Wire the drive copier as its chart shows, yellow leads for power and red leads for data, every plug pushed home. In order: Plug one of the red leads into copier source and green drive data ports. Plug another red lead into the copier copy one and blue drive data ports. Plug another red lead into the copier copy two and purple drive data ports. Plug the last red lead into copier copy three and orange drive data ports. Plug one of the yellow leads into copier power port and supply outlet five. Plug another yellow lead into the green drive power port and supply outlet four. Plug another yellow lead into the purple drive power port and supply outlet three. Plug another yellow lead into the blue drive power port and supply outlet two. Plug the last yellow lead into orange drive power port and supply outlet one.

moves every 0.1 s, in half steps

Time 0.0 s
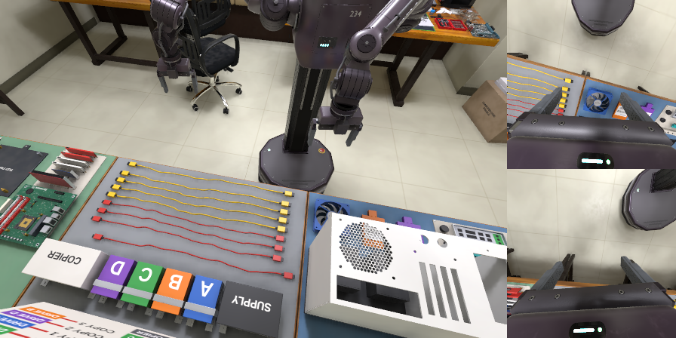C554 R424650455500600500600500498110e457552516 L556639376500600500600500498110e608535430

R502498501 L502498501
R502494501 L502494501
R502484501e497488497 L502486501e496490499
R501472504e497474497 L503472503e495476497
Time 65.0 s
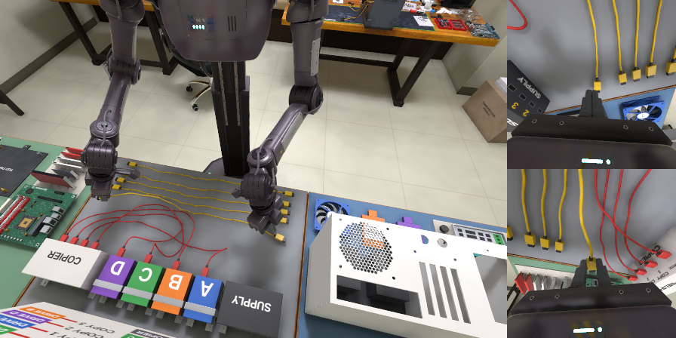C554 R371678348462592490525500403017e385617443 L511678318523596482564499577000e538620409

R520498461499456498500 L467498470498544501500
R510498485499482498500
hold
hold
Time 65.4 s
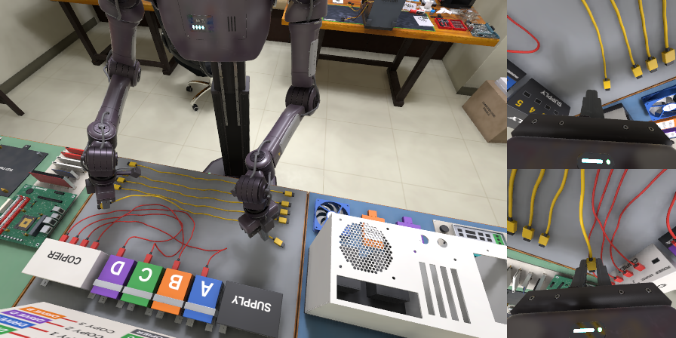C554 R374678342465592483544500410017e385617442 L506678314519596477578500563000e536620408

hold
L514510505500490500526
L529522509500480500500
L545534513500468500500
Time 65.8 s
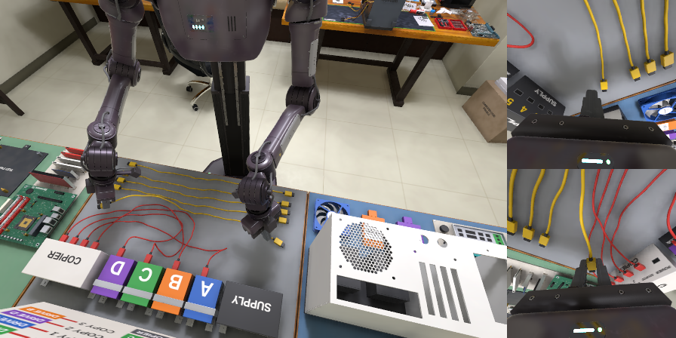C554 R374678343465592483544500410017e385617442 L509681315520596479573500569000e537620408

L554538514500460500500
L541528512500470500500
L521514507500484500500
L507504504
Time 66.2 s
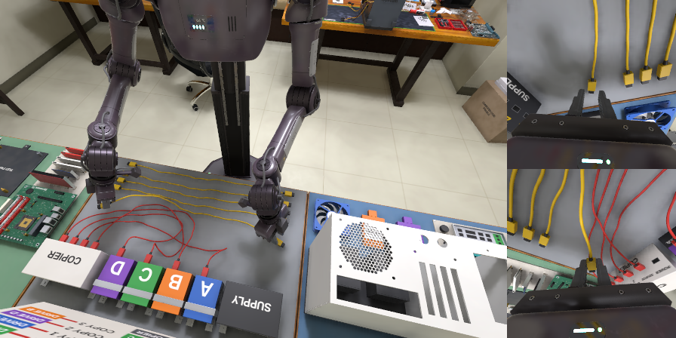C554 R374678343465592483544500410017e385617442 L517687317524596484556500583026e537621409

hold
hold
L502510501498496501500
L503524503498494501500
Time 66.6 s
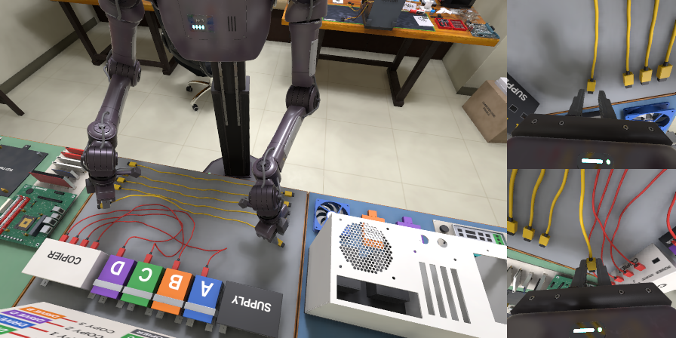C554 R374678343465592483544500410017e385617442 L518688317525596484554500584026e536621409

L501530504500494500500
L501528502
L501522502500498500500
L501514502500500500474
